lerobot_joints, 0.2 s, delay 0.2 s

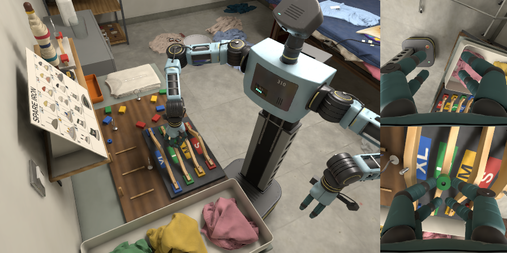R joints 79 53 -92 104 -99 81 55, 463 -213 150, 0 1 -100, -100 5 0, 19, tips 19 -17 131, 19 18 131, -19 10 128, -19 -10 128. L joints 105 92 -94 123 -84 99 31, 359 379 292, 0 0 -100, 100 0 0, 54, tips 18 35 131, 19 -35 131, -19 -34 131, -19 35 131. Torso joints 790. Base. Camera 922 362 1091, -46 -48 -75, -74 68 2
{"right_j1.pos": 78.7, "right_j2.pos": 52.7, "right_j3.pos": -91.7, "right_j4.pos": 104.4, "right_j5.pos": -99.2, "right_j6.pos": 80.6, "right_j7.pos": 55.1, "right_grip.pos": 17, "right_thumb_x.pos": 19.0, "right_thumb_y.pos": -17.2, "right_thumb_z.pos": 130.9, "right_index_x.pos": 18.6, "right_index_y.pos": 17.7, "right_index_z.pos": 130.8, "right_middle_x.pos": -18.6, "right_middle_y.pos": 9.9, "right_middle_z.pos": 128.4, "right_ring_x.pos": -18.6, "right_ring_y.pos": -10.1, "right_ring_z.pos": 128.3, "left_j1.pos": 104.7, "left_j2.pos": 92.4, "left_j3.pos": -93.9, "left_j4.pos": 123.3, "left_j5.pos": -84.5, "left_j6.pos": 99.4, "left_j7.pos": 31.2, "left_grip.pos": 48, "left_thumb_x.pos": 18.4, "left_thumb_y.pos": 35.3, "left_thumb_z.pos": 131.1, "left_index_x.pos": 18.6, "left_index_y.pos": -35.0, "left_index_z.pos": 130.8, "left_middle_x.pos": -18.6, "left_middle_y.pos": -34.4, "left_middle_z.pos": 130.8, "left_ring_x.pos": -18.6, "left_ring_y.pos": 35.0, "left_ring_z.pos": 131.0, "t1.pos": 790.5, "forward.pos": 0.0, "left.pos": 0.0, "turn_left.pos": 0.0}

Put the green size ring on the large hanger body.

{"right_j1.pos": 77.4, "right_j2.pos": 52.3, "right_j3.pos": -92.4, "right_j4.pos": 103.6, "right_j5.pos": -100.4, "right_j6.pos": 79.1, "right_j7.pos": 55.0, "right_grip.pos": 4, "right_thumb_x.pos": 19.0, "right_thumb_y.pos": -13.3, "right_thumb_z.pos": 128.8, "right_index_x.pos": 18.6, "right_index_y.pos": 9.5, "right_index_z.pos": 127.9, "right_middle_x.pos": -18.6, "right_middle_y.pos": 8.9, "right_middle_z.pos": 128.4, "right_ring_x.pos": -18.6, "right_ring_y.pos": -10.6, "right_ring_z.pos": 128.1, "left_j1.pos": 104.7, "left_j2.pos": 92.4, "left_j3.pos": -93.9, "left_j4.pos": 123.4, "left_j5.pos": -84.5, "left_j6.pos": 99.4, "left_j7.pos": 31.2, "left_grip.pos": 49, "left_thumb_x.pos": 18.4, "left_thumb_y.pos": 35.3, "left_thumb_z.pos": 131.2, "left_index_x.pos": 18.6, "left_index_y.pos": -35.7, "left_index_z.pos": 130.9, "left_middle_x.pos": -18.6, "left_middle_y.pos": -34.7, "left_middle_z.pos": 130.8, "left_ring_x.pos": -18.6, "left_ring_y.pos": 34.8, "left_ring_z.pos": 130.4, "t1.pos": 790.5, "forward.pos": 0.0, "left.pos": -0.1, "turn_left.pos": 0.0}
